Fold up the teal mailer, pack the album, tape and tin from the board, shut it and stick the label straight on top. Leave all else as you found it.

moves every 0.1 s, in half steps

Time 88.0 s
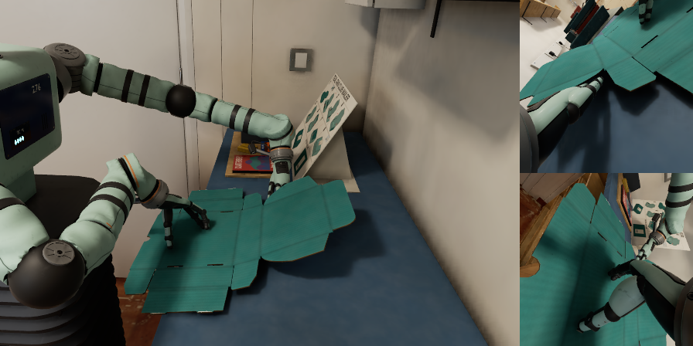C525 R461622441531591473561503579081t516490603i515591603m503590605e429583360 L516626486500600499487501599025t547413563i522380582m503371586e446566524

Rt497499500i504495502
R503512497t498500500i505495502m501500501 Li501499499
Li500501501
Ri506495502
Li500500499
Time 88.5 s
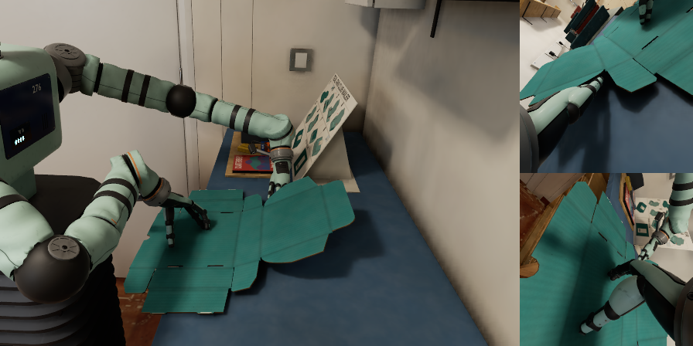C525 R462621441530591472561505579081t513490603i515590604m504589605e430582361 L516626486500600499487501599024t547413563i523381584m503371586e446566524

Ri506495502 Li500497496
Ri507495502 Li500498497
Rm499501500 Li500497496
Ri507494502
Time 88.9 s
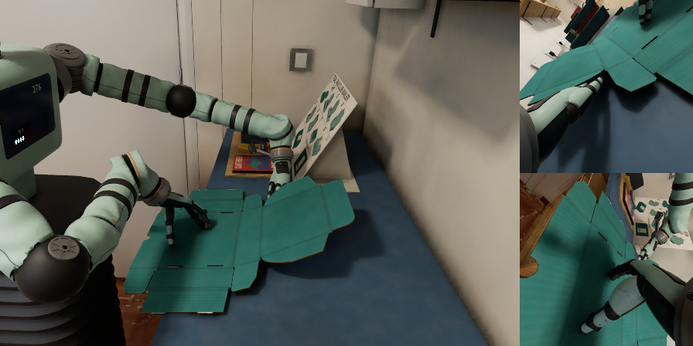C525 R462621441530591472561505579081t513490603i515590604m504590605e430582361 L516626487500600499487501599025t547413563i523380581m503371586e446566524

Ri508494502 Li499498498
Li499499499
Ri508494502 Li499499499
Ri509494502
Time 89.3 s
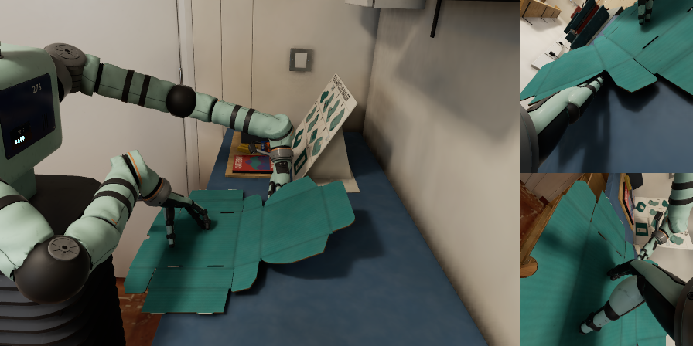C525 R462621441530591472561504579081t513490603i516590604m503590605e430582361 L516626486500600499487501599025t547413563i522379581m503371586e446566524

Ri509493502
hold
hold
Ri508492502
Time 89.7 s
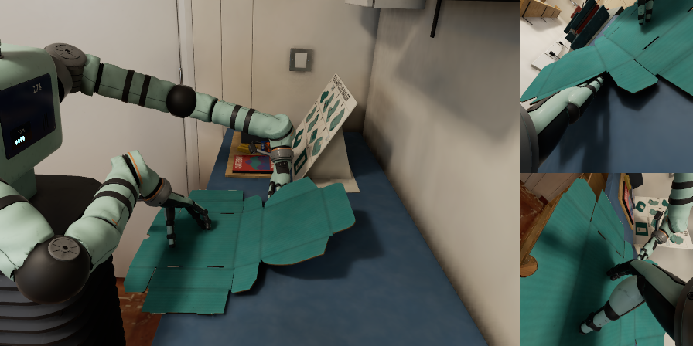C525 R462621441530591472561504579081t513490603i517590604m503590605e430582361 L516626486500600499487501599025t547413563i522379580m503371586e446566524

Ri508491502 Li501500500
Ri508490503
Ri507488503
Ri507487503
Ri507486503
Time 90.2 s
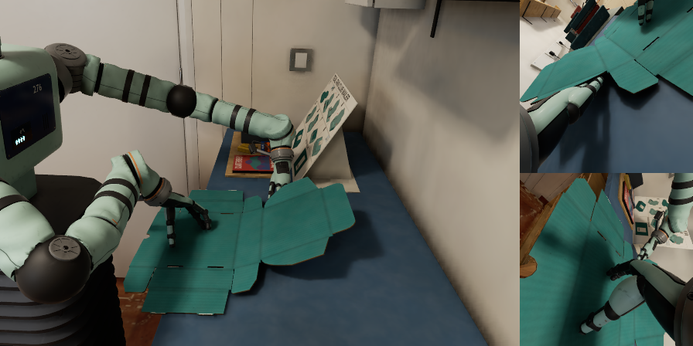C525 R462621441530591472562504579081t513490603i518589604m503590605e430582361 L516626487500600499487501599025t547413563i523379581m503371586e446566524

Ri507485503
Ri506484504
hold
Ri506485503
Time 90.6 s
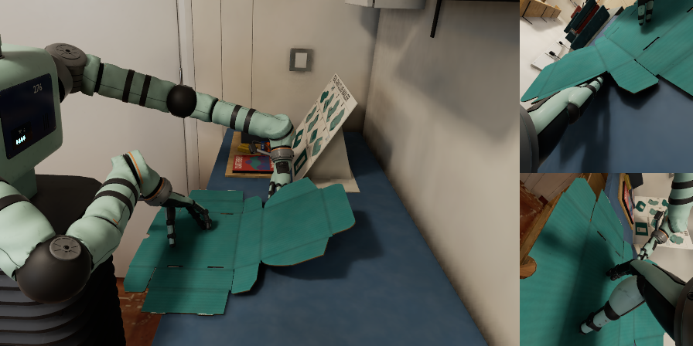C525 R462621441530591471562504579081t513490603i518588604m503590605e430582361 L516626487500600499487501599025t547413563i523379581m503371586e446566524

hold
hold
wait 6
Li499500500
hold
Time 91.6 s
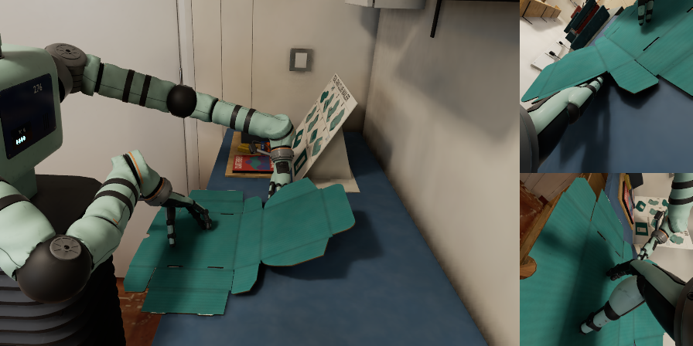C525 R462621441530591471562504579081t513490603i518588604m503590605e430582361 L516626487500600499487501599025t547413563i522380581m503371586e446566524

hold
hold
Li501499499
hold
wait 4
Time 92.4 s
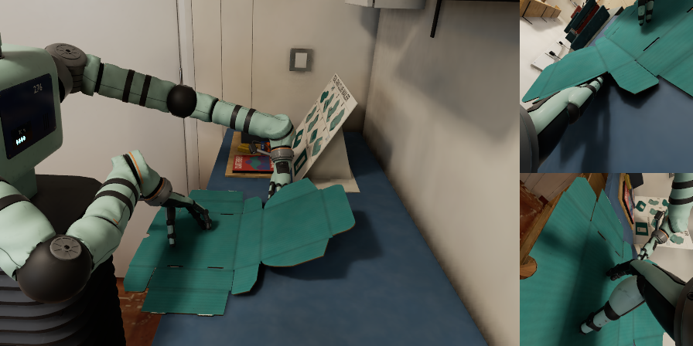C525 R462621441530591471562505579081t513490603i518588604m503590605e430582361 L516626487500600499487501599025t547413563i522380582m503371586e446566524

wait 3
Li501499499
hold
Li501499498
Li501500500
Li500500499
hold
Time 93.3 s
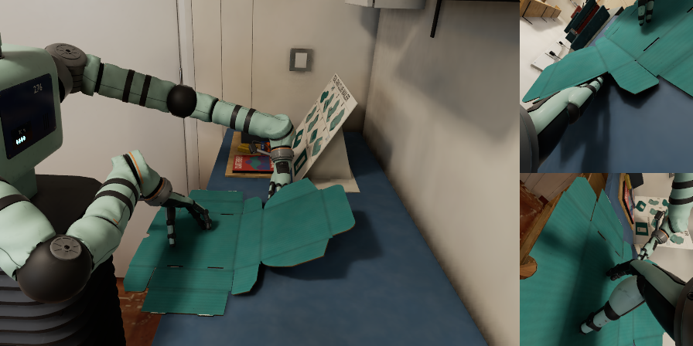C525 R462621441530591471562505579081t513490603i518588604m503590605e430582361 L516626487500600499487501599025t547413563i523379581m503371586e446566524

Li500499498
Li500499499
Li500499499
hold
L493492499497504500500
